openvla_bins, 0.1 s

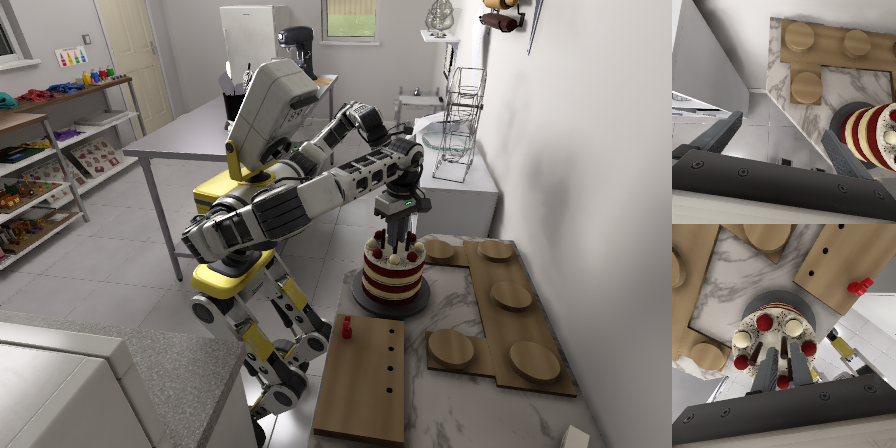R 143 35 856, 0 85 53, -81 31 -50, 18. L 196 -127 1101, 48 82 32, -32 50 -80, 110. Base. Camera 676, 0 -85 -53

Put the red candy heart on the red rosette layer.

128 122 124 128 129 129 42 128 128 128 128 128 128 255 128 128 128
